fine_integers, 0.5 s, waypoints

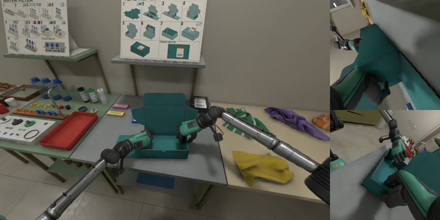R 474 -71 51, 8 1 -100, -7 100 1, 11, tips 16 34 124, 20 60 125, 4 60 125, -12 60 120, -28 58 109. L 512 141 51, 94 6 -35, -7 100 0, 0, tips 18 -36 107, 20 -50 108, 7 -45 62, -10 -43 56, -22 -42 51. Base. Head 4 38. Camera 100 6 561, 77 6 -63, 7 -100 0
47413,-7086,5130,-1133,30616,133,1078,1631,3427,12350,2049,6020,12464,354,5989,12496,-1250,6004,12012,-2775,5837,10940,51195,14128,5090,-669,19239,448,0,1803,-3603,10693,1965,-4970,10759,660,-4548,6248,-986,-4298,5601,-2187,-4152,5070,0,0,0,709,6556

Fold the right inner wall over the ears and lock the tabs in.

46631,-3132,11630,-1145,30645,181,5837,1515,987,12414,2049,8426,12516,400,8262,12553,-1253,8146,12162,-2784,8389,10923,51105,13857,4734,-619,19000,426,0,1907,-5295,9603,2291,-3516,9596,659,-4558,6253,-997,-4320,5596,-2114,-4058,5119,15,-17,-2,713,6555
